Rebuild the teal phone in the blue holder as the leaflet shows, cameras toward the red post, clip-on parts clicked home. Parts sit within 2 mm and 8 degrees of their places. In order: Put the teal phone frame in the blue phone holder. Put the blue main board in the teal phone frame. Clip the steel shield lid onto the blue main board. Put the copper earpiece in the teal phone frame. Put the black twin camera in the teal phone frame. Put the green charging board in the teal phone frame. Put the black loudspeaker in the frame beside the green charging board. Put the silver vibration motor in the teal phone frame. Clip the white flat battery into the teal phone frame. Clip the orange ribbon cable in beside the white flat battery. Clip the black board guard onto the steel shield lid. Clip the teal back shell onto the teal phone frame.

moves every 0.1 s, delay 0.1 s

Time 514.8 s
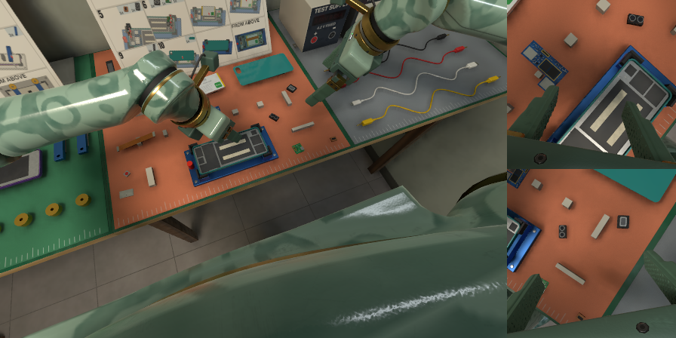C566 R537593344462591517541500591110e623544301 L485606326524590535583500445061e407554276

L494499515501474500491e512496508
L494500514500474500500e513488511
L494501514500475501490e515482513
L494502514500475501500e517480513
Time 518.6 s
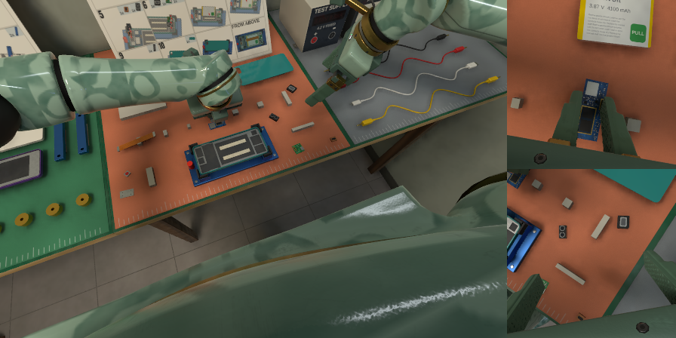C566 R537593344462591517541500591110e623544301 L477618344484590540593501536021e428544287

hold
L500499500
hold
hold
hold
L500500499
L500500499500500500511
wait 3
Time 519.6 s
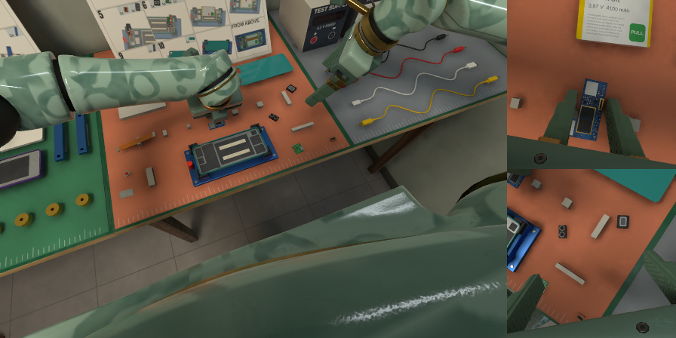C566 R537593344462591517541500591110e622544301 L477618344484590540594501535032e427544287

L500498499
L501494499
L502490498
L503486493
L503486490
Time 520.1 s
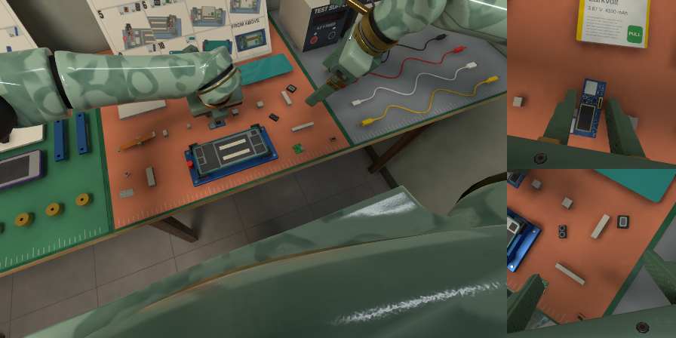C566 R537593344462591517541500591110e622544301 L478615344484590540594501535032e427542287

L502491493
hold
L500499500
hold
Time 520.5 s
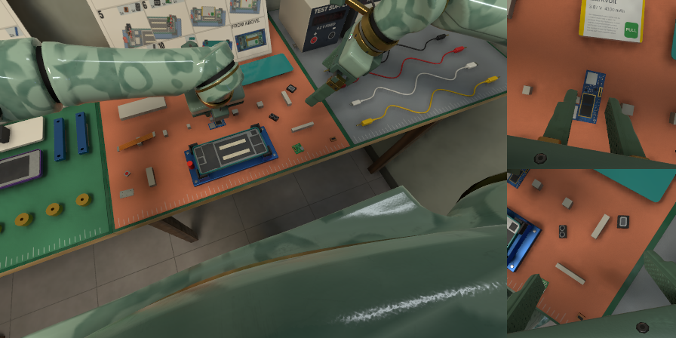C566 R537593344462591517541500591110e623544301 L478612341484590540594501535032e426540287

hold
hold
L500501501
L499502502
L499503503
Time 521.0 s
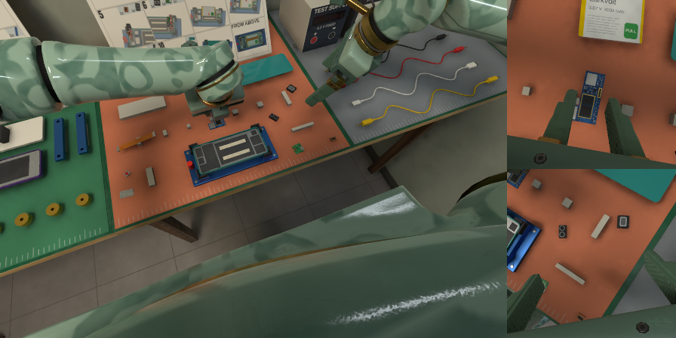C566 R537593344462591517541500591110e623544301 L478612342484590540593501535032e427540287

L499503503
L499503504
L499504504
L499504503
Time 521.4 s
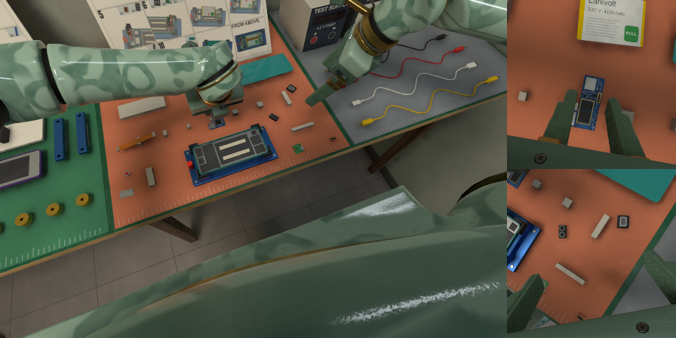C566 R537593344462591517541500591110e622544301 L478614344484591539593501536032e427542287

L499503503
L499503504
L500503503
L500503502
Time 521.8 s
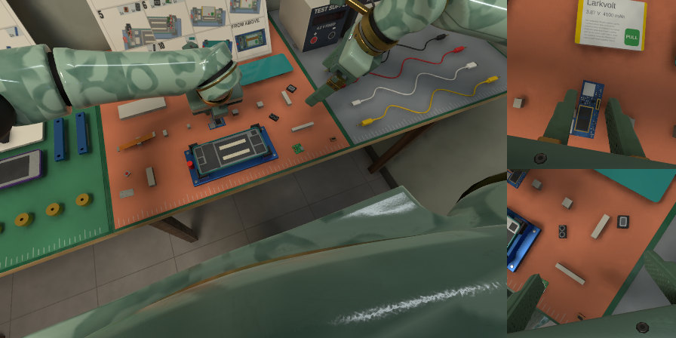C566 R537593344462591517541500591110e623544301 L477616345484591539593501536032e428543287

L500504500
L500505499
L500504500
L500504500
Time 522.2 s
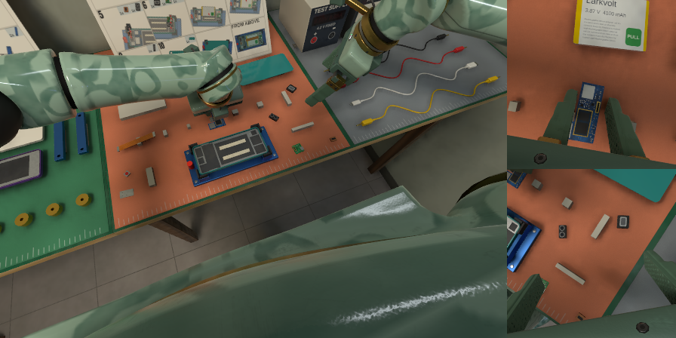C566 R537593344462591517541500591110e623544301 L477618346484591539594501535032e428544287

L500504500
L500504500
L500499500
hold
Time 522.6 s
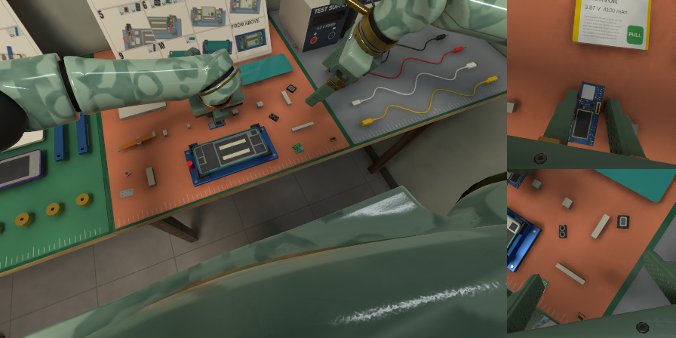C566 R537593344462591517541500591110e623545301 L477619346485590540594500535032e429545287

hold
hold
hold
L499500499
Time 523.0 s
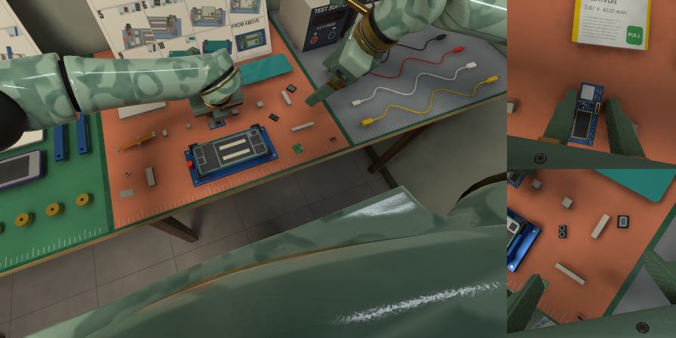C566 R537593344462591517541500591110e623544301 L477619346484591540594501535032e429545287

hold
hold
L500500500500500500489
hold
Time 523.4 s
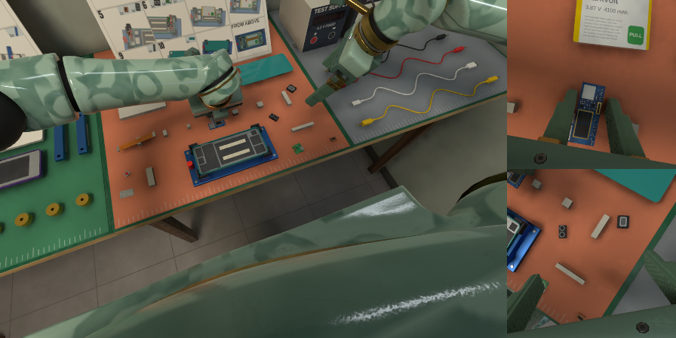C566 R537593344462591517541500591110e622544301 L477619346485591540594501535025e428545287

hold
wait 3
L500494499
L500487498
L500482495
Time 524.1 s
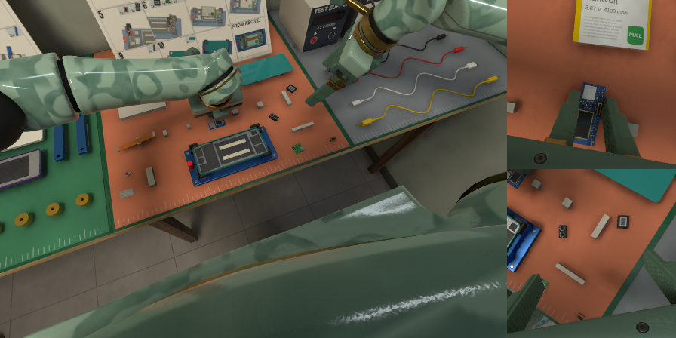C566 R537593344462591517541500591110e623544301 L477617346484590540593501535025e428543287

L500481488500499499500
L499480473
L498481458499499499500
L497485450499499499500
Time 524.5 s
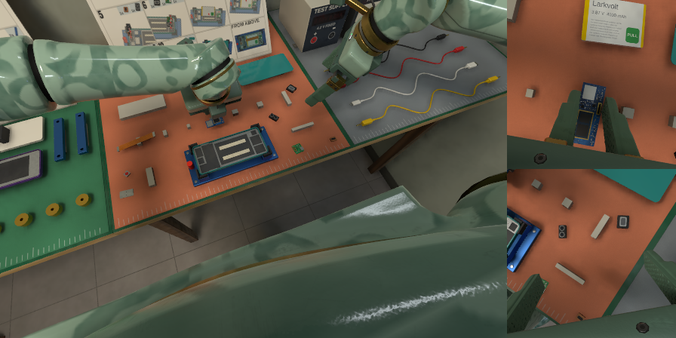C566 R537593344461591517541500591110e622544301 L477609337485590540593499536025e421537286

L498492448499499499500
L498500454499499499500
L498506464e494497498
L499510477e500497500
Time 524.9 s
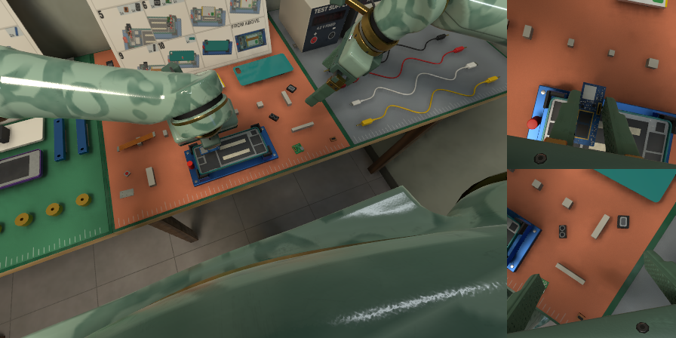C566 R537593344461591517541500591110e623545301 L476606317487591540593497537025e416534284

L500510489499500500500e502498501
L501506496e502500501
hold
hold
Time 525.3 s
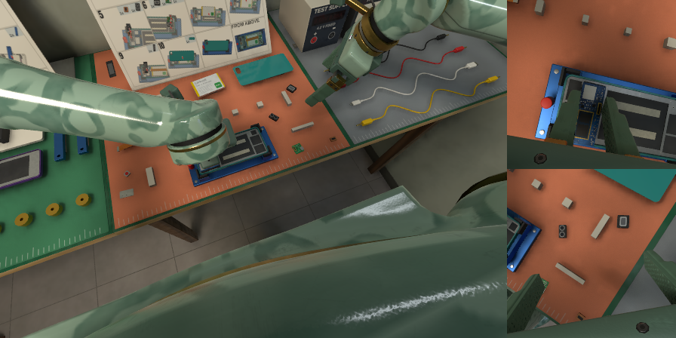C566 R537593344462591517541500591110e623544301 L477609312487591539593497537025e417534284

hold
L500501500
L500503500
L500504500
L500504501
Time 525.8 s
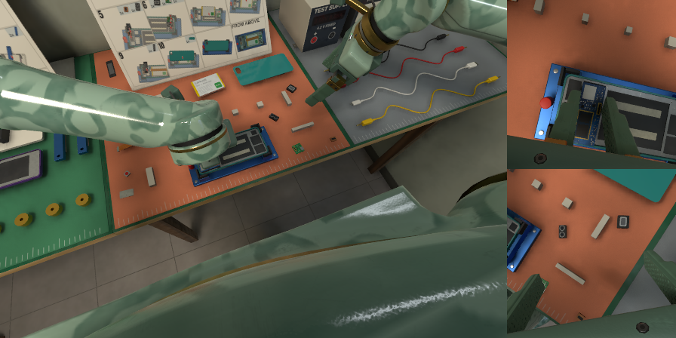C566 R537593344462591517541500591110e623544301 L477610313487591539593498537025e417534284

L501503501501500500500
L501503500
L500504499
L500504500
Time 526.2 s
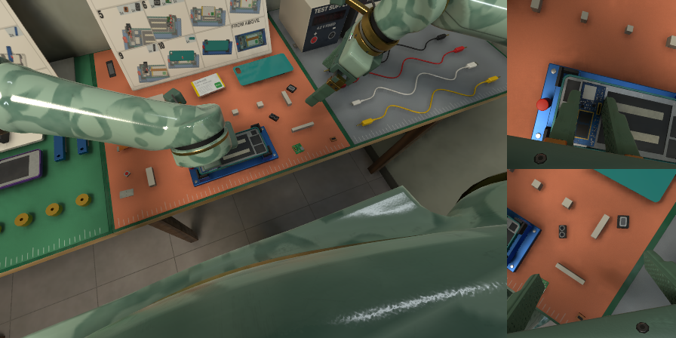C566 R537593344462591517541500591110e623544301 L477612313487591540593497537025e417535284

L500499500
hold
hold
L500500499
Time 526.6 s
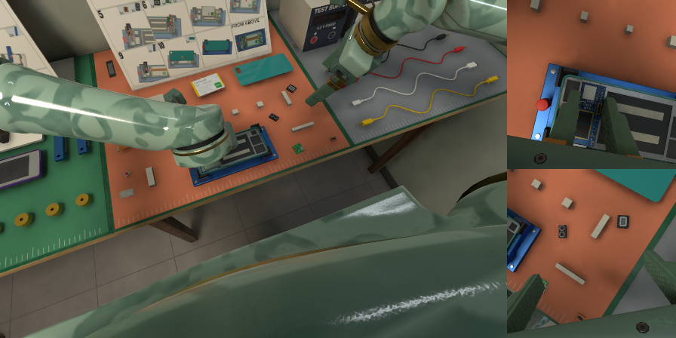C566 R537593344462591517541500591110e623544301 L477612313487591539593497537025e417535284

hold
hold
hold
L500499499
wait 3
L500500500500500500510
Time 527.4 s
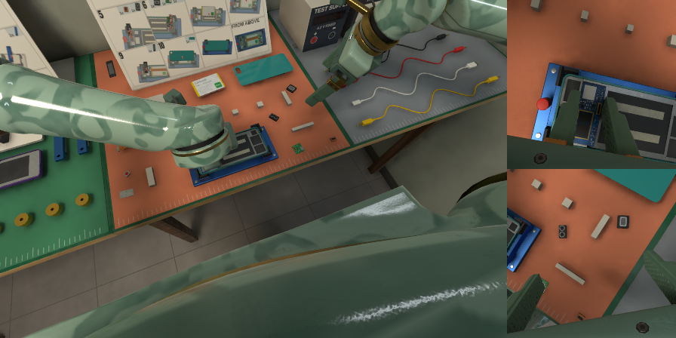C566 R537593344462591517541500591110e623544301 L477612313487591539593497537025e417535284

L500500500500500500504
L500498500
L500494499
L497490498500498500500
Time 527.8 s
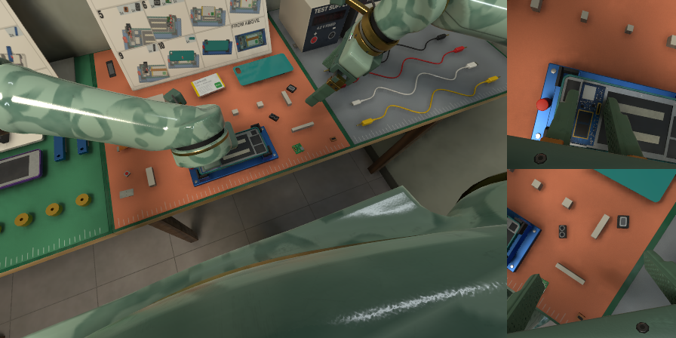C566 R537593344462591517541500591110e623544301 L477611313487591539593497537029e417535284

L492488496500495500500
L484489492499488500500
L477492488498480500500
L473495487498475499495
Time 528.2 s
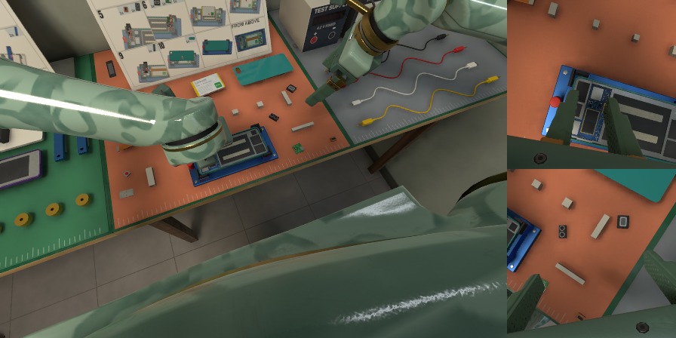C566 R537593344461591517541500591110e623544301 L472607310482591536587497549029e413532282

L472498486498473499500
L472500486497473499500
L472501486498472499500
L473502486498472498500
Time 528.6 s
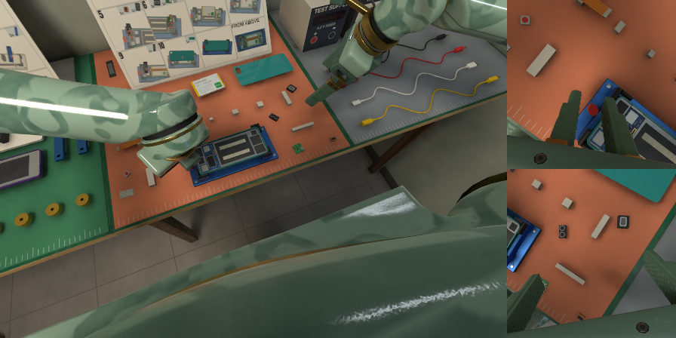C566 R537593344461591517541500591110e623544301 L459606304472593523560498580024e406533279

L474502486498473498500
L473503485498473498500
L473504485499473498500
L473505485499473498500
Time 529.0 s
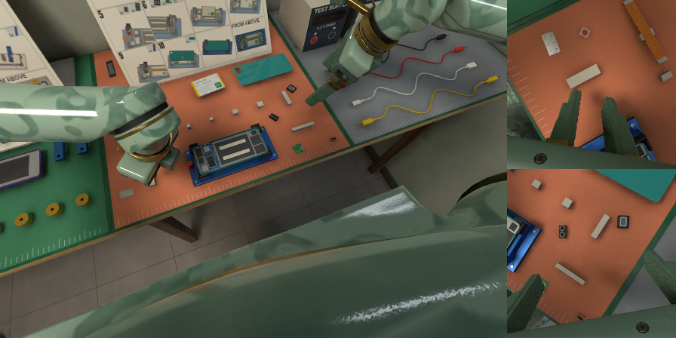C566 R537593344461591517541500591110e623544301 L448607298468594508522499598024e397537272

L473505485499473498500
L474506486499475498500
L476507487499479498500
L481508489500485499500
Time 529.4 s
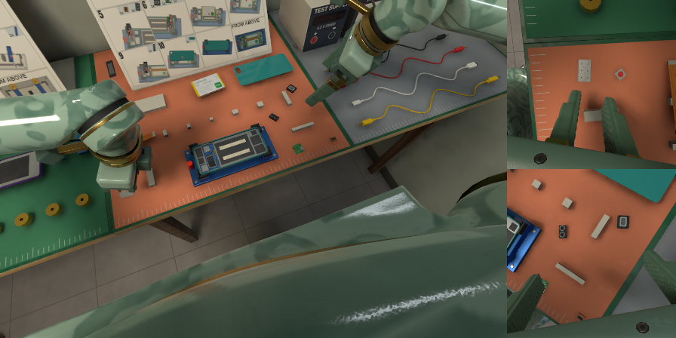C566 R537593344461591517541500591110e623544301 L436610292471596495483500599024e388542262

L487508492500492500500
L493506496500497500500
hold
hold
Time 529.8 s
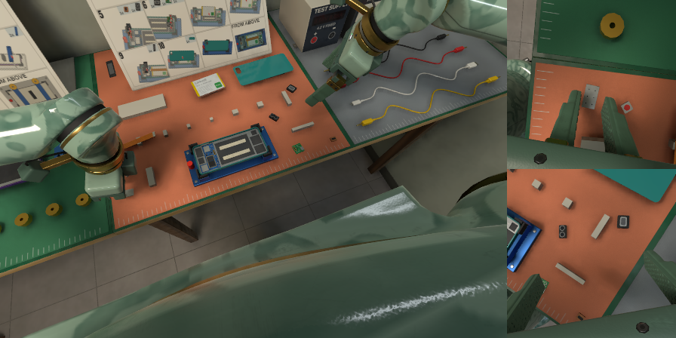C566 R537593344462591517541500591110e623544301 L431613289473596492472500596024e385544259

hold
L500500499
L498502499
L497504499
L498505499
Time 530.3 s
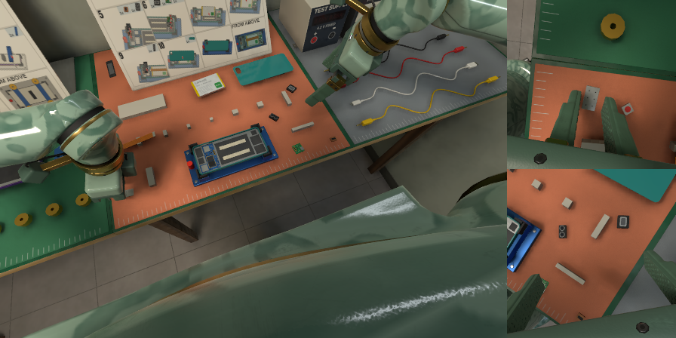C566 R537593344462591517541500591110e623544301 L430614289472596492472500596024e385544258

L498505498
L498504498
L498504499500501500500
L499504499
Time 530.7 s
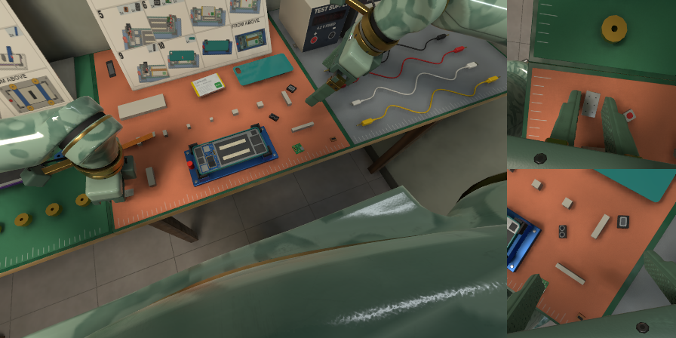C566 R537593344462591517541500591110e623544301 L430616288472596492472501596024e385545257

L499505499
L500505500
L500504500
L500504500
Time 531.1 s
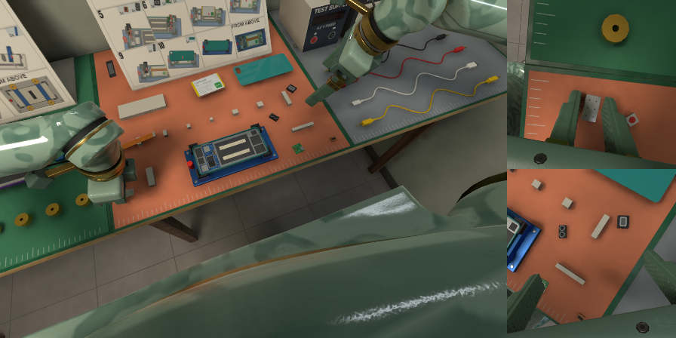C566 R537593344462591517541500591110e623544301 L429618288472596492473501596024e385547257

L500504500
L500500500
hold
hold
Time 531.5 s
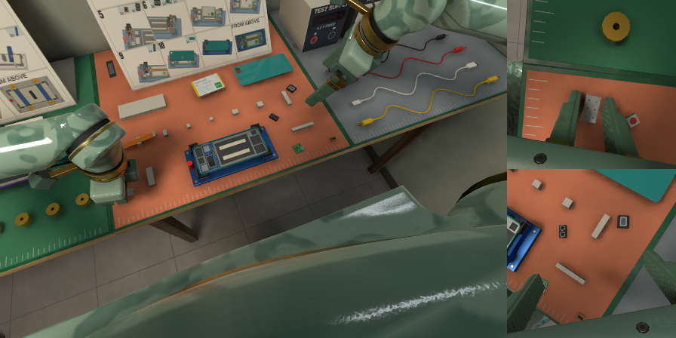C566 R537593344462591517541500591110e623544301 L429619288472596492473501596024e385547257

hold
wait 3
L500500499500500500488
hold
hold
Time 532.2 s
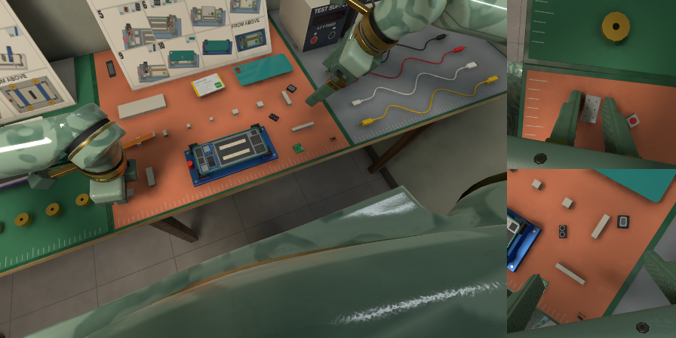C566 R537593344462591517541500591110e623544301 L429619288472596492473501596016e385547257

hold
L500500500
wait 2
L500494500
L501487500
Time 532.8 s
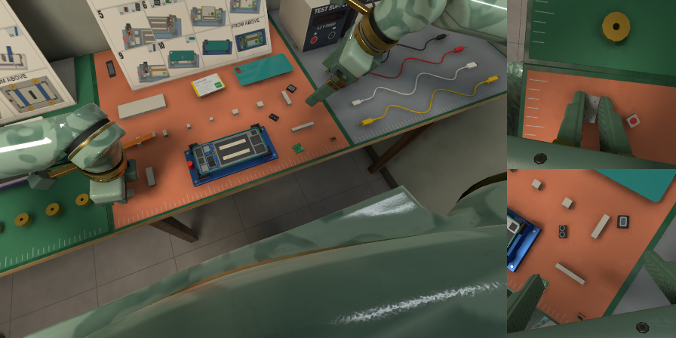C566 R537593344462591517541500591110e623544301 L429618288472596492473501596016e385546257

L506484502500503500500
L512484504500508500500
L519486508500516500500
L525489510500523500500
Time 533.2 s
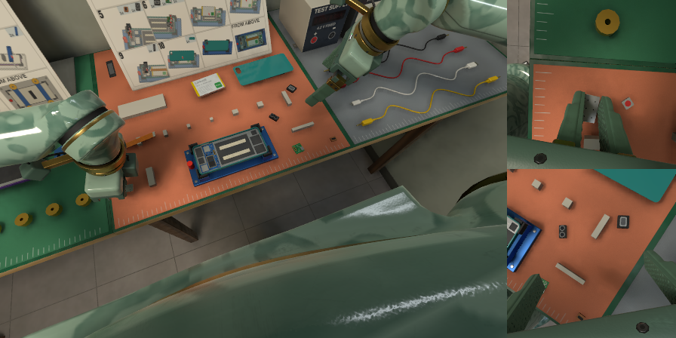C566 R537593344462591517541500591110e623544301 L434611291472596495486501599016e387542261

L528491512500526500500
L529493512500527500500
L528494512500527500500
L527495511501527500500
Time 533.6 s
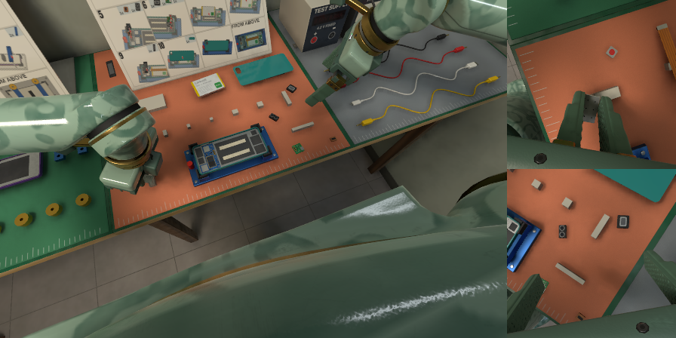C566 R537593344462591517541500591110e622544301 L446608296472596507526501597016e395538270

L528496512501528499500
L529497512500528499500
L529498511500527500500
L529499511501527500500
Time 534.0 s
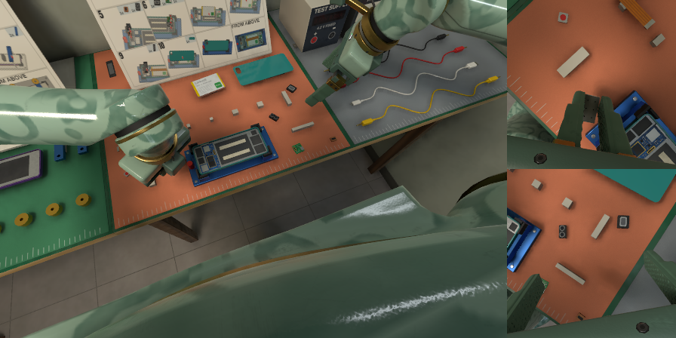C566 R537593344462591517541500591110e623544301 L459607301477596518563501577016e403536277

L530499511501527499500
L530500511500526499500
L528501510500523500500
L525502509501519500500
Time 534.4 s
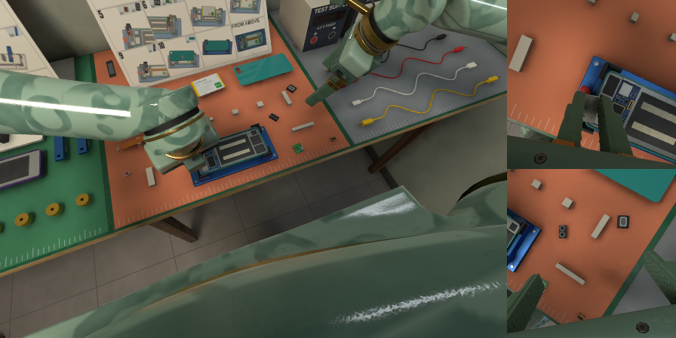C566 R537593344462591517541500591110e623544301 L472607306486596525588500547016e411535281

L518504507501512499500
L512505504500506499500
hold
hold
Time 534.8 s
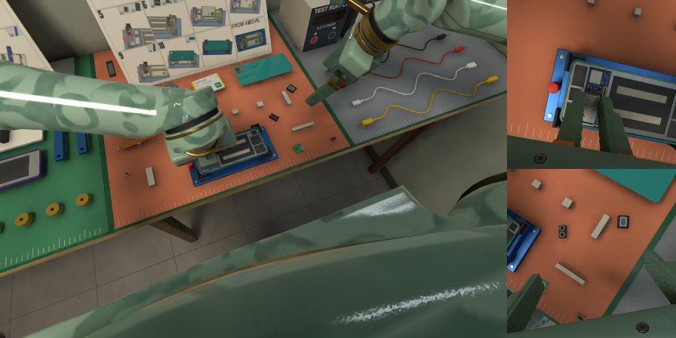C566 R537593344462591517541500591110e623544301 L478609309490596527593500536016e415536283

L500500499
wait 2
L500499500
L500500500
L500502500
L500504500
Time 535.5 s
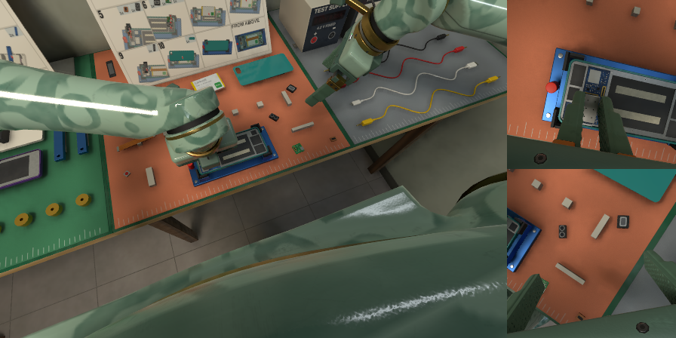C566 R537593344462591517541500591110e623544301 L478609309490596527593499537016e415537283

L500504500
L500504499
L500503499
L500502500
